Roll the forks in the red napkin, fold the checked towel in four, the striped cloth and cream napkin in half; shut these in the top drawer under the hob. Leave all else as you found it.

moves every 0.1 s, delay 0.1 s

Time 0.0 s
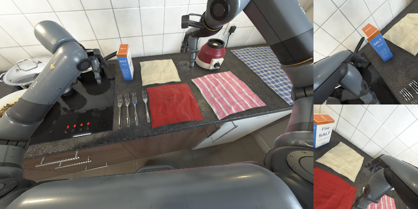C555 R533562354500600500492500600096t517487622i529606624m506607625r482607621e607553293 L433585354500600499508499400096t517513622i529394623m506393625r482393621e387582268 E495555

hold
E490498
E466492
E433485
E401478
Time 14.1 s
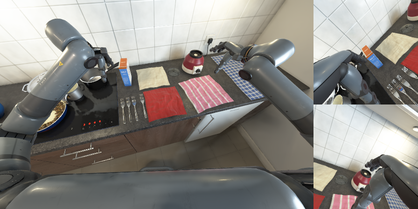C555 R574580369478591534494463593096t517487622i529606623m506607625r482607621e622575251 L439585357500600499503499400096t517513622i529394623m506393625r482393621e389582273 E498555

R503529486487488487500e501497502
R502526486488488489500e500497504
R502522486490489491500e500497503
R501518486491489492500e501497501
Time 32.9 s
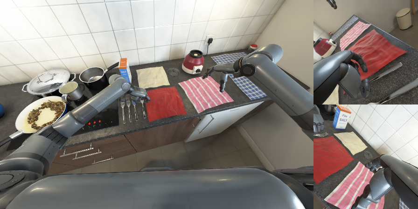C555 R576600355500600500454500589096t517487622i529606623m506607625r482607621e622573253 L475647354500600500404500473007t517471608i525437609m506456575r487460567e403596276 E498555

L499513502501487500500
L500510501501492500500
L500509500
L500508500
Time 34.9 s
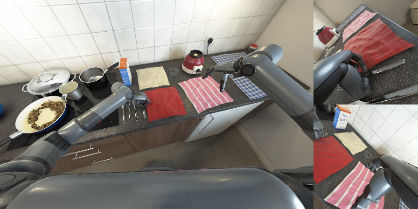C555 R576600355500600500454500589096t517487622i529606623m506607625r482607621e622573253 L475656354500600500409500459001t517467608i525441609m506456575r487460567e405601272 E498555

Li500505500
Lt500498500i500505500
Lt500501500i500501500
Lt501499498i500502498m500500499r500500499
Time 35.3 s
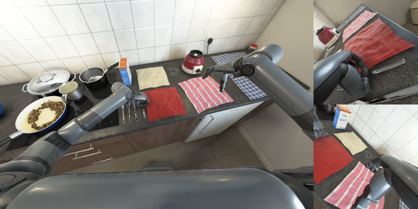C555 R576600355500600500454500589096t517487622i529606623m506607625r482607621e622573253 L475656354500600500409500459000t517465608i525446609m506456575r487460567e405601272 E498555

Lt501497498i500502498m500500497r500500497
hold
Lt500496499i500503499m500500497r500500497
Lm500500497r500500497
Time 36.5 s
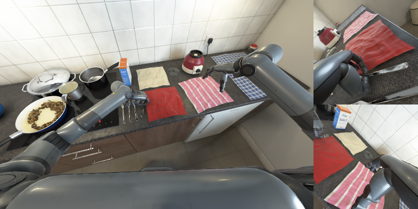C555 R576600355500600500454500589096t517487622i529606623m506607625r482607621e622573253 L475654354500600500409500459000t517464607i525447609m506456566r487459558e405600272 E498555

L500490500
L500490500
L500491500
L500493500
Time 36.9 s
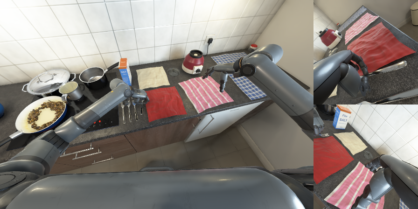C555 R576600355500600500454500589096t517487622i529606623m506607625r482607621e622573253 L475650354500600500409500459000t517464607i525447609m506456565r487459558e404599273 E498555

hold
hold
hold
L503493500500496500500
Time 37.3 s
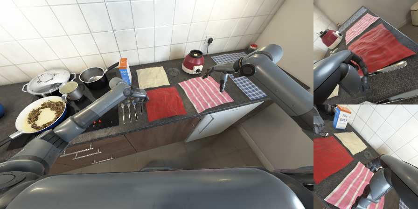C555 R576600355500600500454500589096t517487622i529606623m506607625r482607621e622573253 L475648354500600500409500459000t517464607i525447609m506456565r487459558e403599273 E498555

L506487500500493500500
L508488500500492500500
L509491500500491500500
L509495500500487500500
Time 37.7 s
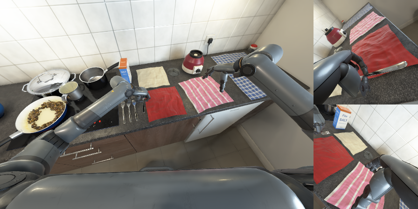C555 R576600355500600500454500589096t517487622i529606623m506607625r482607621e622573253 L478644355500600500413500450000t517464607i525447609m506456565r487459558e404599273 E498555

L510499500500484499500
L511501499500483499500
L512500499500483500500
L513500499500482500500
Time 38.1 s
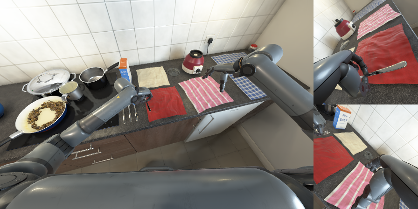C555 R576600355500600500454500589096t517487622i529606623m506607625r482607621e622573253 L483643355500600500428500431000t516464607i525447609m506456565r487459558e407603271 E498555

L513500499500482500500
L513500499500482500500
L514500499500482501500
L515500499500482501500
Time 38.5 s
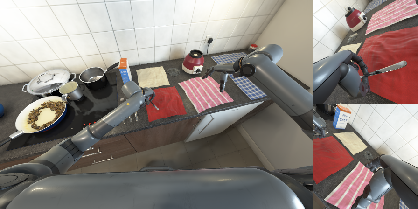C555 R576600355500600500454500589096t517487622i529606623m506607625r482607621e622573253 L488644354500600499449500414000t516464607i525447609m506456565r487459558e415609269 E498555

L515500499501483500500
L515500499501483500500
L515500499500482500500
L515499498500482500500
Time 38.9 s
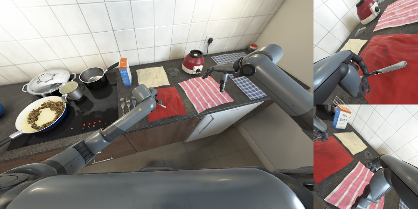C555 R576600355500600500454500589096t517487622i529606623m506607625r482607621e622573253 L495643354500600500474500403000t516464607i525447609m506456565r487459558e424613268 E498555

L515500498500483500500
L515500499500483500500e518499508
L515499499500482500500e513495514
L514500499500482500500e513493515
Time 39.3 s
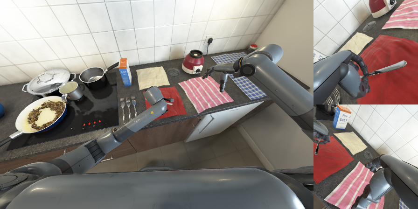C555 R576600355500600500454500589096t517487622i529606623m506607625r482607621e622573253 L502643353500600500505500400000t516464607i525447609m506456565r487459558e436614271 E498555

L514500499500483500500e515493515
L514500498500483500500e516492515
L513500498500482500500e517492514
L512502499500484500500e520494509
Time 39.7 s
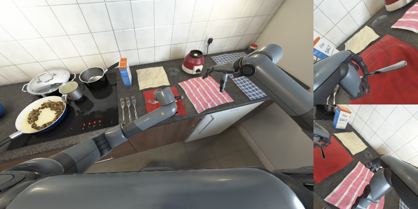C555 R576600355500600500454500589096t517487622i529606623m506607625r482607621e622573253 L508643353500600500528500404000t516464607i525447609m506456565r487459558e441611276 E498555

L511505499500486500500e522497504
L512508498500486500500
L511509498500487500500
L506506499500493500500
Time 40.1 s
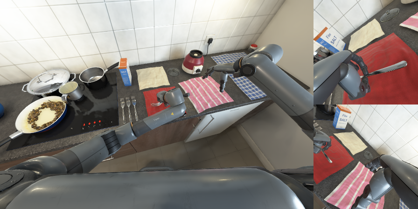C555 R576600355500600500454500589096t517487622i529606623m506607625r482607621e622573253 L513646352500600500549500413000t516464607i525447609m506456565r487459558e450610278 E498555

L502502500500498500500
hold
hold
hold
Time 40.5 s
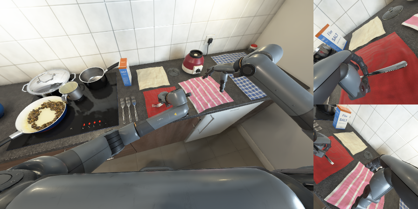C555 R576600355500600500454500589096t517487622i529606623m506607625r482607621e622573253 L514647352500600500552500415000t516464607i525447609m506456565r487459558e454609278 E498555

Lt503496498r500499500
L500503500
L500509500500499500500
L500513500500498500500
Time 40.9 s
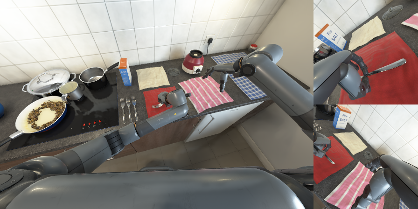C555 R576600355500600500454500589096t517487622i529606623m506607625r482607621e622573253 L514648352500600500552500415000t518464607i525447609m506456565r487458558e453609278 E498555

L500512500500498500500
L500509500
L500507500
L500506500
